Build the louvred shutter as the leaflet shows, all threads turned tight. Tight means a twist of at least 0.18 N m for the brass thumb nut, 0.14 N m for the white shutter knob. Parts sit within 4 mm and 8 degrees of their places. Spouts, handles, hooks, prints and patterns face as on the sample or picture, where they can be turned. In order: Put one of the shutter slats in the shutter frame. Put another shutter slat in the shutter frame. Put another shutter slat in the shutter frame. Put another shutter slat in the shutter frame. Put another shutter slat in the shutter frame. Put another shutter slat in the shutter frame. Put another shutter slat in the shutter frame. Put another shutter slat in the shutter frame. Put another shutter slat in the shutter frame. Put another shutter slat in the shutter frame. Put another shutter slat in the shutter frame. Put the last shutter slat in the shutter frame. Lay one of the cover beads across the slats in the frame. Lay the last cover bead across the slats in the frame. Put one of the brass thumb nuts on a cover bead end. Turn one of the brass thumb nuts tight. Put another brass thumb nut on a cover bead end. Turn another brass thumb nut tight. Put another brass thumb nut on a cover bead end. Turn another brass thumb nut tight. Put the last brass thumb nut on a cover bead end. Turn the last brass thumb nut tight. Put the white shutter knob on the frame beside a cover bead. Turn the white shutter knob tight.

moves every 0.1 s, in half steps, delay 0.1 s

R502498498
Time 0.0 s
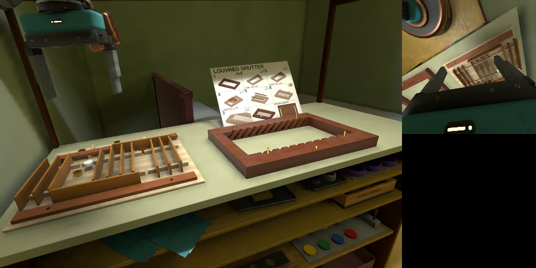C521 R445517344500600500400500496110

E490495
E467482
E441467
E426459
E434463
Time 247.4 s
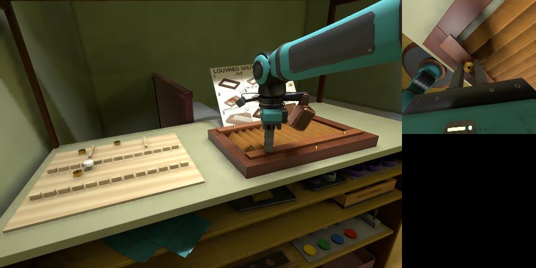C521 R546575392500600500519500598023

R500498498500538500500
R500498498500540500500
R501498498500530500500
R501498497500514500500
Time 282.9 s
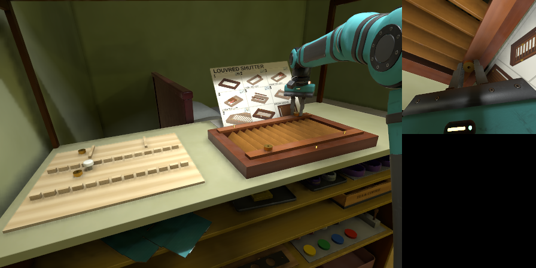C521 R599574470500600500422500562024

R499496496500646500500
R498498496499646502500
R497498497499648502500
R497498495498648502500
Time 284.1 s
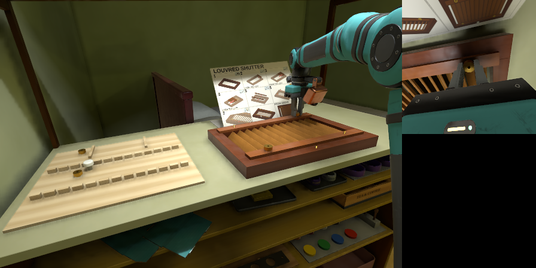C521 R599575470500600500592500539024

R499496497500358500500
R500498497500354500500
R499498498500354500500
R499498498500354500500
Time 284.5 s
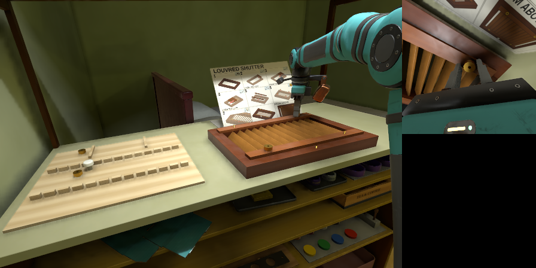C521 R599575470500600500540500592035

R499496498502354499500
R500496498502354500500
R500496498502354500500
R499498498500354500500
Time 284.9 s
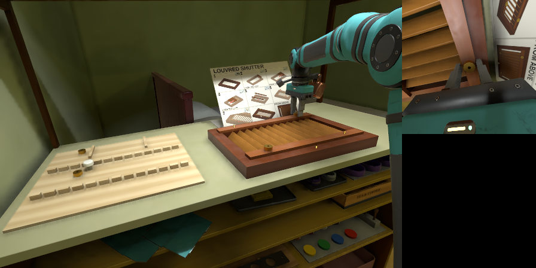C521 R599574470500600500462500593035

R498498499500354500500
R498498499500354500500
R499496498502354499500
R499496498502354499500
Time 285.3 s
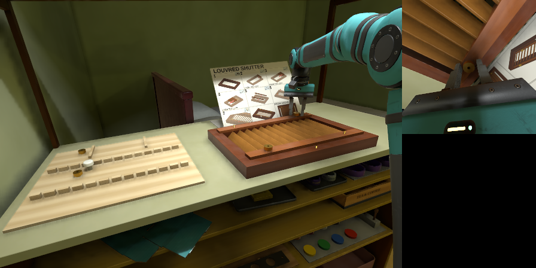C521 R599575470500600500407500537035

R499498498502354499500
R500498498500354500500
R500498498500354500500
R499498497500354500500
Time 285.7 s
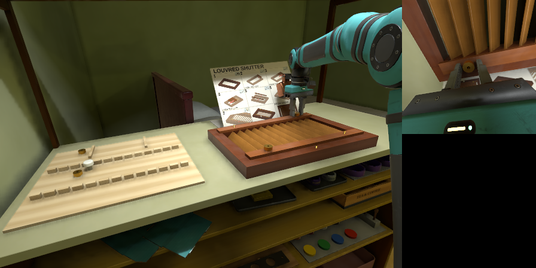C521 R599575470500600500409500459035

R499496497500354500500
R500496497500354500500
R499496498500354500500
R499498498500354500500
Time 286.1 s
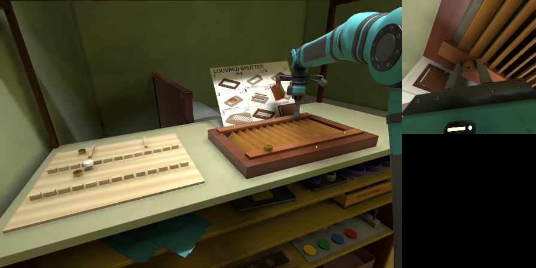C521 R599574470500600500467501406035

R500498498500354500500
R500498498500354500500
R500498498500354500500
R499498497498354499500
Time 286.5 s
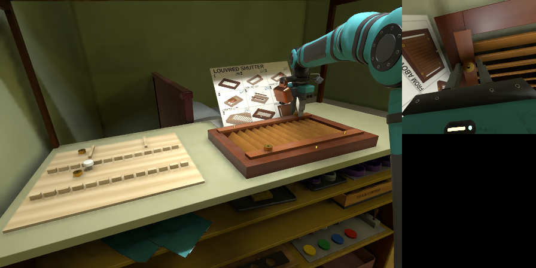C521 R599574470500600501545501411035

R498498499498402499486
R499498499499484499500
R499496498500564500500
R499496498500614500500
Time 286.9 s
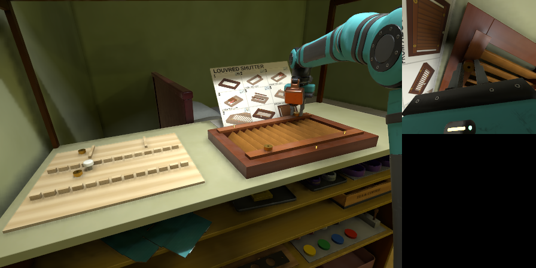C521 R599575470500600500579500439025

R499496498500632500494
R500496497500638500500
R499496497500638500500
R499496497500638500500
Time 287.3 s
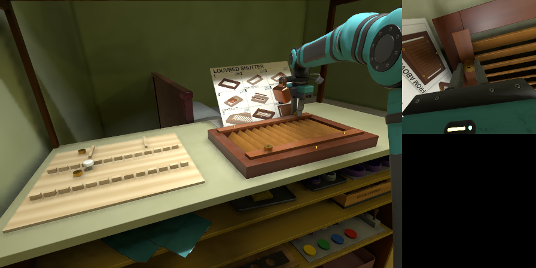C521 R599575470500600500521500402025

R500496498500636500500
R500496496500636500500
R499496496500636500500
R500498496500638500500
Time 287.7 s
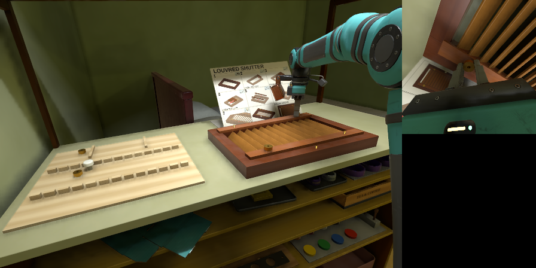C521 R599575470500600500449500414025

R499496496500638500500
R498496496500638500500
R499496494500638500500
R498496495498638499500
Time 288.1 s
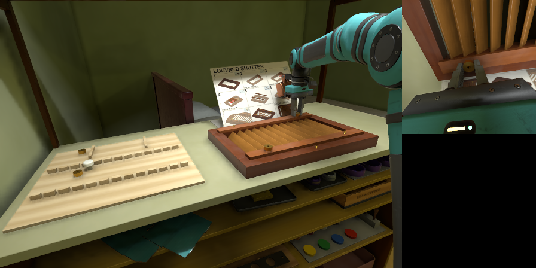C521 R599575470500600501404500473025

R499496496498614500500
R498496496498574500500
hold
R499496496500512500500
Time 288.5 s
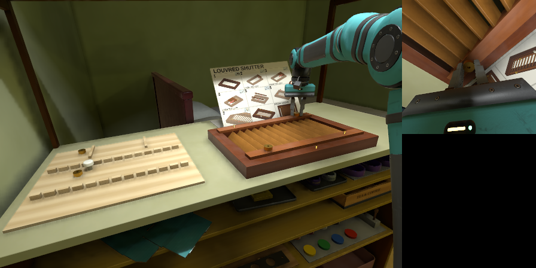C521 R599575470500600500405500531025

hold
hold
R498496494500518500490
R496496495500536500500
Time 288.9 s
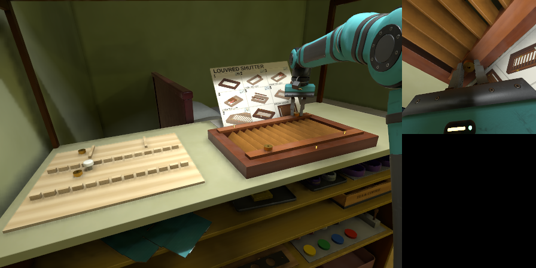C521 R599575470500600500406500534025

R496496495500552500500
R498498495498556501500
R497498495498558501500
R497498495498558501500
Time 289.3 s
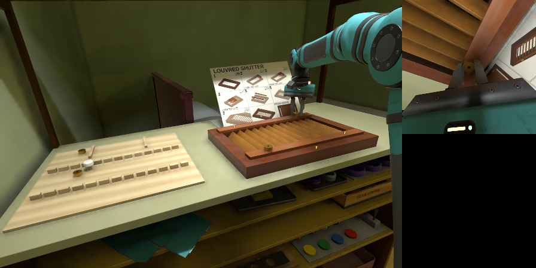C521 R599575470500600501418500558025

R498496497500560500500
R497496497500560500500
R497496497500560500500
R498496496499558502500
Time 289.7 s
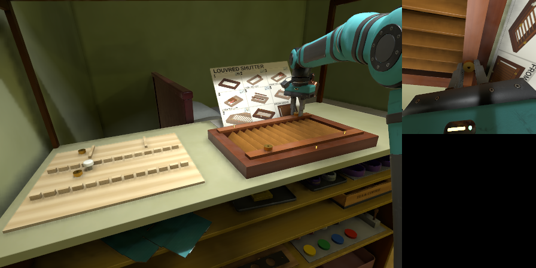C521 R599575470500600500441500581025

R498498499500492500500
hold
hold
hold
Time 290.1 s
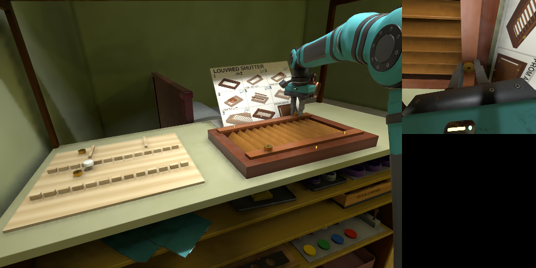C521 R599575470500600500444500583025

hold
R498498499500516500500
R498498499500530500500
R498498499500532500500
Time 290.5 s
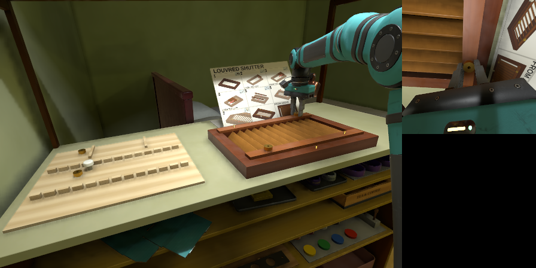C521 R599575470500600500444500583025

hold
hold
hold
hold
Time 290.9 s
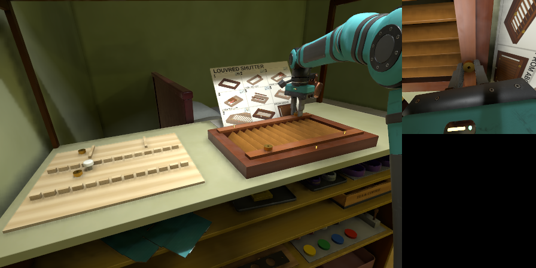C521 R599575470500600500454500589025

R499498497502510501500
R499498497502518501500
R498498499502518501500
hold
hold
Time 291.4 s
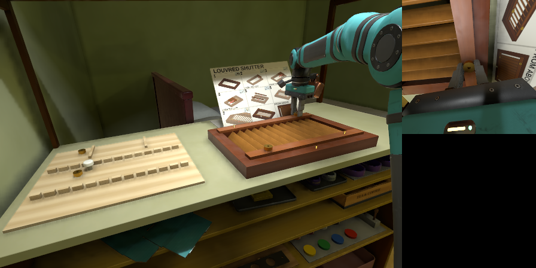C521 R599575470500600501460499592025

hold
hold
R499498497500512500500
R501498498500522500500
R499498497500522500500
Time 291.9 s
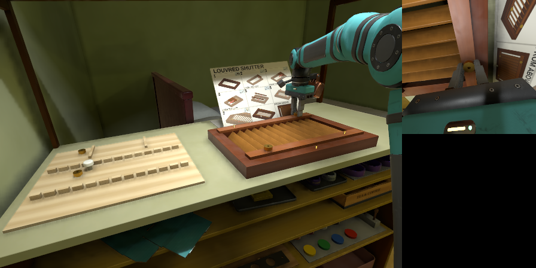C521 R599575470500600500462500593025

hold
hold
hold
hold
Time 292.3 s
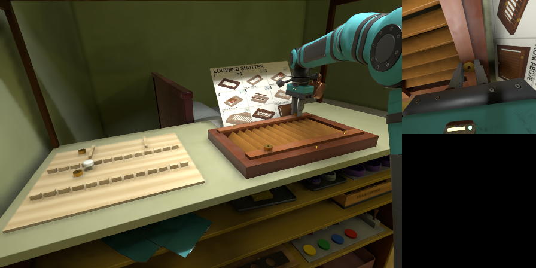C521 R599575470500600500471500596024

R499496498500514500500
R499496498500526500500
R501496498500526500500
hold
hold
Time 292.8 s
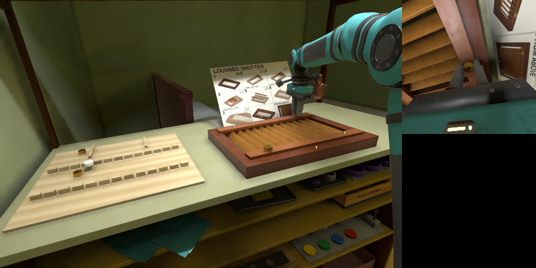C521 R599575470500600500481500598024

hold
hold
R498498498500518500500
R498498498500534500500
R498498498500550500500
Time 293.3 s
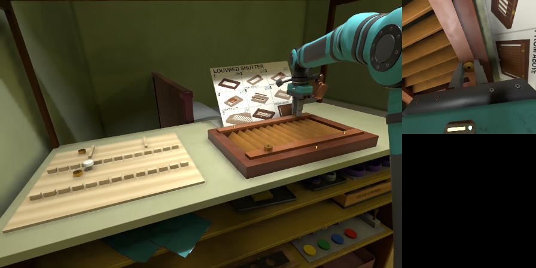C521 R599575470500600500485500599023

R498498498500500500500
hold
hold
hold
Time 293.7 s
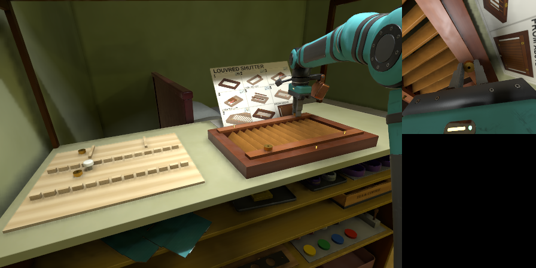C521 R599575470500600500495500600023

hold
R500498498500502500500
R500498498500520500500
R500498498500538500500
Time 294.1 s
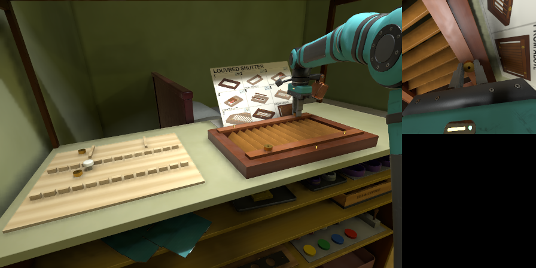C521 R599575470500600500491500600023

R500498498500538500500
R498498498500526500500
hold
hold
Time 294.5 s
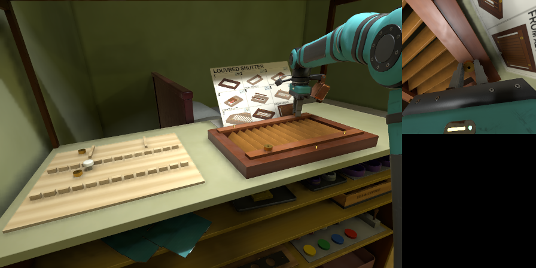C521 R599575470500600500507500600023

hold
R500498498500502500511
hold
hold
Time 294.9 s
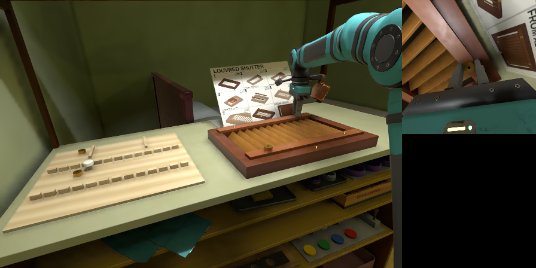C521 R599575470500600500508500600034

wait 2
R498496498
R498494498
R498484498500496500500
R498472498500490500500
R496456496500482500500
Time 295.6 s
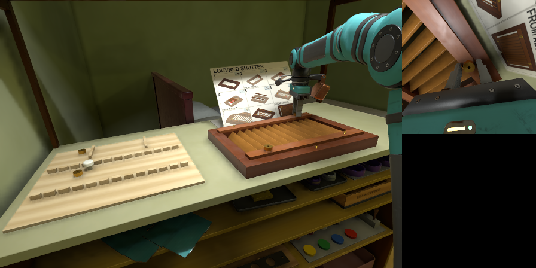C521 R599574470500600500509500600034

R487448491502476500500
R463458480502472500500
R434472465500470500500
R403488453500470500500
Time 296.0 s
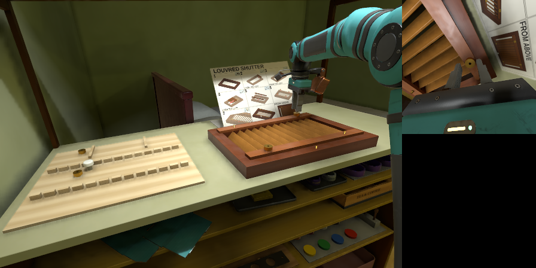C521 R598568469500600500497500600034

R384496442500470500500
R372498437500470500500
R369500433500468500500
R366500433500468500500
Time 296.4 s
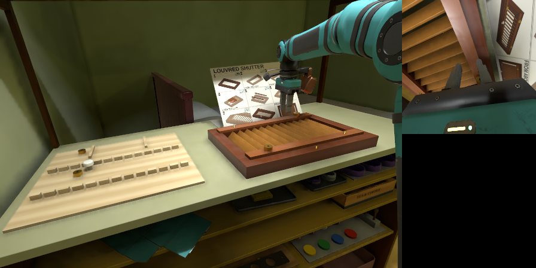C521 R581567461500600500481500598034

R368500433500468500500
R367498434500470500500
R368498434499470502500
R369498434499470502500
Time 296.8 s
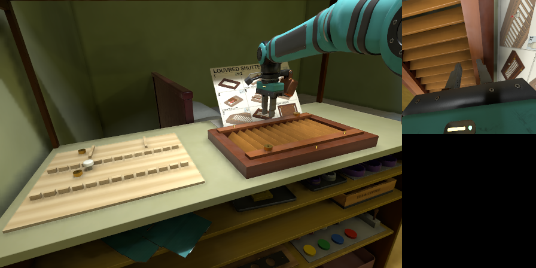C521 R560567451500600500464500593034

R369500434499470502500
R370500434500470500500
R368500433500470500500
R369500434499468502500
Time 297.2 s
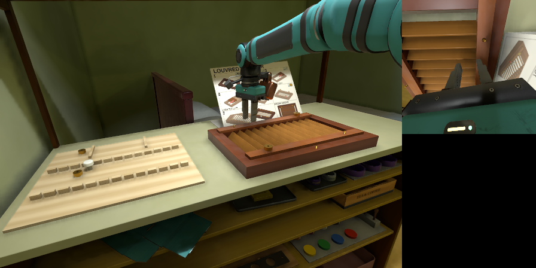C521 R539567441500600500449500586034

R369498434499468502500
R368500437500468503500
R367500439500470503500
R366500440500470503500
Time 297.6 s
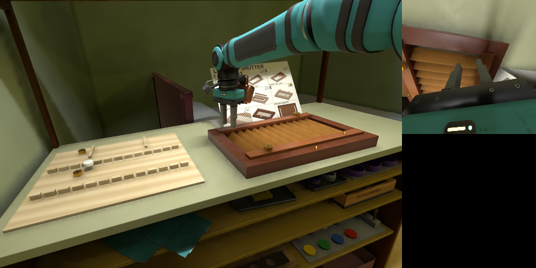C521 R518568431501600500435500576034

R367500443499470501500
R365500448500470500500
R362500449500470500500
R363498450500470500500
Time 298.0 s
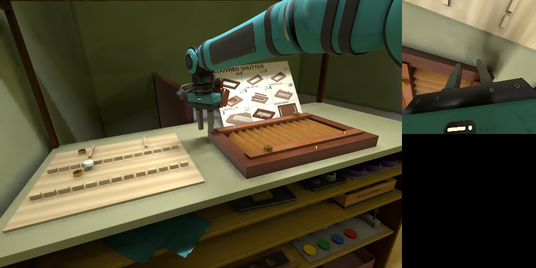C521 R497568422500600500423500564034

R364498450500470503500
R365498453500468503500
R362500455499468503500
R363500455498468501500
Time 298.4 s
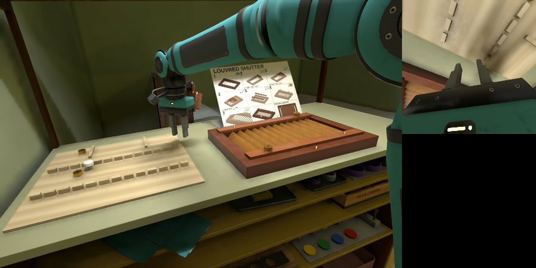C521 R475568414500600500413500550034

R362500454500470500500
R362500454500470500500
R362498453501470502500
R361498453499470503500
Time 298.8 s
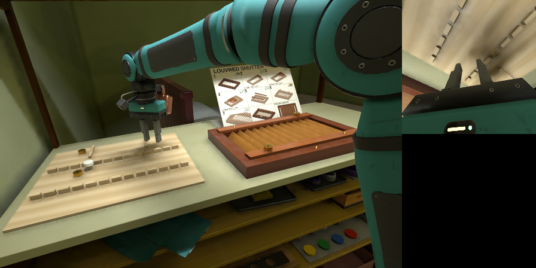C521 R452569407501600500406501534034

R363500453499470503500
R363500452498470501500
R364500453500470500500
R363498454500470502500
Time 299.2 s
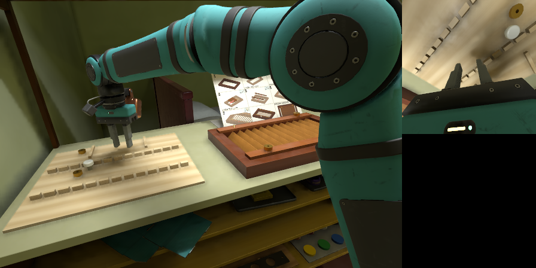C521 R430569400500600500402500518034

R366500454500468502500
R377506458500468502500
R394514464500468500500
R424528473500470500500
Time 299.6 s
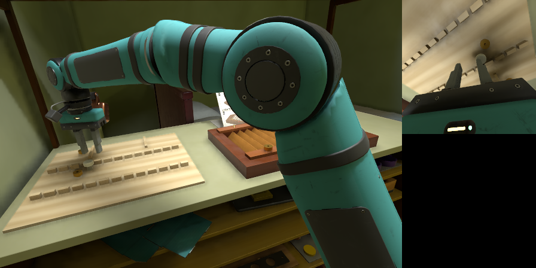C521 R409569393500600500400500501034

R453538482500472502500
R479538490500476502500
R493530495500480502500
R499516496
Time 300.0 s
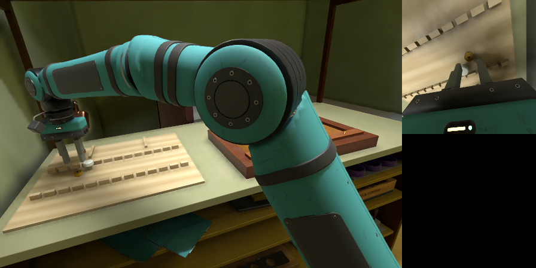C521 R398575390500600500401500485034

hold
R500500498500498500500
R502498498
hold
hold
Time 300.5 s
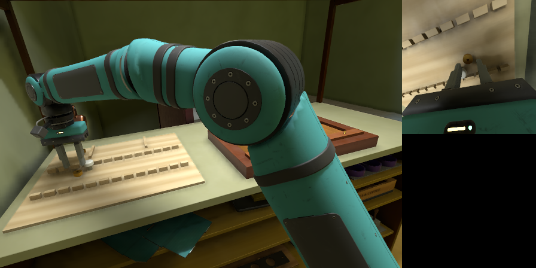C521 R398578390500600500402500479034

hold
hold
R504496499
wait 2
R505504495
R506516491
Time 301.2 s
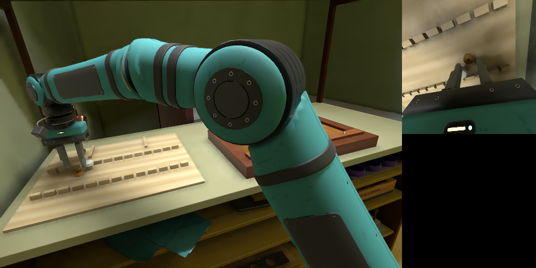C521 R398578390500600500402500479034

R506528491
R506532493
R505530495
R503524497
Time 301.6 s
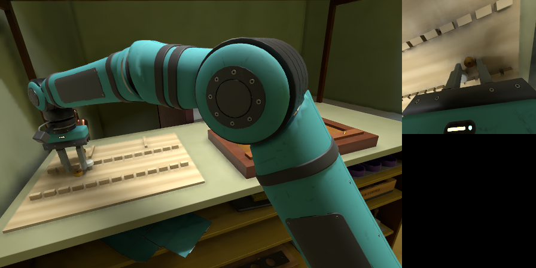C521 R399581389500600500402500479034

hold
hold
R502500498
R502498498500500502466
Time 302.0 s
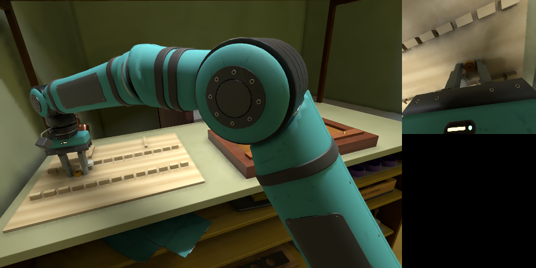C521 R399585389500600500402500479034

hold
hold
R502496498500500500500
hold
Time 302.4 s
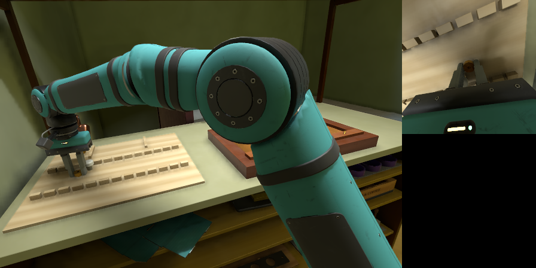C521 R399585389500600500402500479023

hold
R500494498
R500484498
R500468498
R502440498
R509416498500498500500
